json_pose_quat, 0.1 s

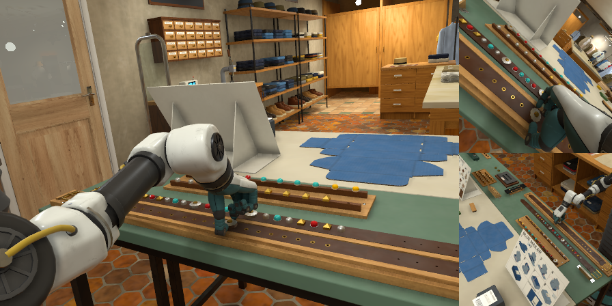R 409 -354 20, 4 -1 -100, 99 13 4, 19, tips 17 23 107, 18 70 108, 6 44 74, -10 41 64, -21 39 59. Base. Camera -107 -703 343, 81 52 -27, 52 -85 -10
{"arm": {"position": [0.409, -0.354, 0.020], "rotation": [0.018, 0.659, 0.752, 0.012], "gripper": 0.019, "thumb": [0.017, 0.023, 0.107], "index": [0.018, 0.070, 0.108], "middle": [0.006, 0.044, 0.074], "ring": [-0.010, 0.041, 0.064], "little": [-0.021, 0.039, 0.059]}, "base": [0.000, 0.000, 0.000]}

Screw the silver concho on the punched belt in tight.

{"arm": {"position": [0.409, -0.354, 0.021], "rotation": [0.012, 0.493, 0.870, 0.019], "ring": [-0.010, 0.040, 0.065]}}
